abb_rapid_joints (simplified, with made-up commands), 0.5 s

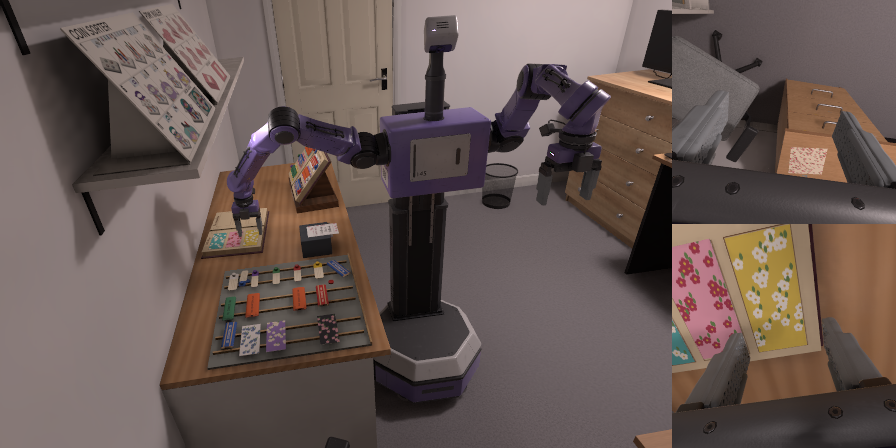R joints 150 52 -93 99 65 -50 -119, -8 -682 71, 0 -1 -100, 5 100 -1, 66. L joints 144 -4 15 54 30 -109 49, 588 139 411, 0 0 -100, 0 100 0, 94. Torso joints 740. Base. Camera 1396 -439 884, -86 5 -51, 11 99 -8
T_ROB_R: MoveAbsJ [150.0,51.9,-93.1,99.0,64.9,-49.9,-119.2], v10, fine, tool0;
T_ROB_R: g_MoveTo 66.4;
T_ROB_L: MoveAbsJ [143.9,-4.0,14.6,54.4,29.6,-108.9,49.3], v10, fine, tool0;
T_ROB_L: g_MoveTo 94.0;
Set_torso [739.8];
Set_base [0.0,0.0,0.0];

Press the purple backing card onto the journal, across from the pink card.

T_ROB_R: MoveAbsJ [141.2,38.2,-75.2,106.3,61.5,-45.8,-104.9], v300, fine, tool0;
T_ROB_L: MoveAbsJ [143.9,-4.0,14.6,54.4,29.6,-109.0,49.3], v10, fine, tool0;
